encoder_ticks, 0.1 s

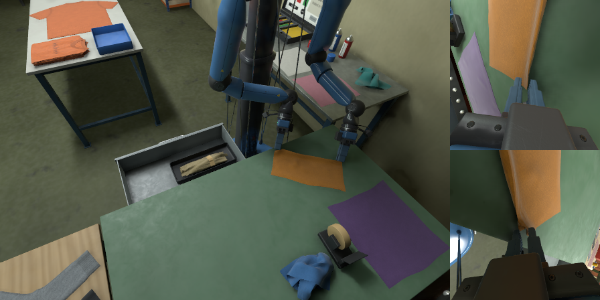R joints -62 -18 101 -41 -93 14, 301 -109 180, 51 -43 -74, 57 -47 67, 14. L joints -2 -10 94 31 -53 -140, 477 107 181, 51 -44 -74, -57 48 -67, 14. Torso joints 800. Base. Camera 813 -635 1007, -56 28 -78, 43 90 2
1340,1838,3195,1583,994,2207,14,2023,1931,3120,2405,1443,454,14,800,0,0,2048

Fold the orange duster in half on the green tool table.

1348,1835,3209,1603,992,2199,14,2020,1934,3129,2379,1421,477,14,800,0,0,2048
